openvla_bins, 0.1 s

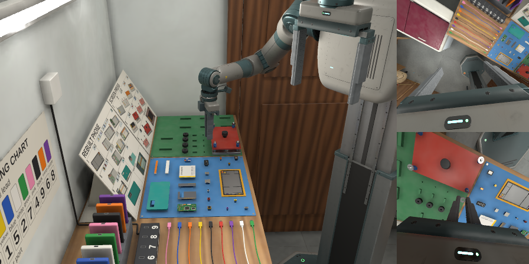R 45 14 1615, 0 89 46, 26 44 -86, 17. L 258 -92 781, 2 89 46, -62 -35 70, 128. Base. Camera 843, -2 -89 -46

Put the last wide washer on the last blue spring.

130 131 129 128 125 127 0 128 128 128 128 128 128 255 128 128 128
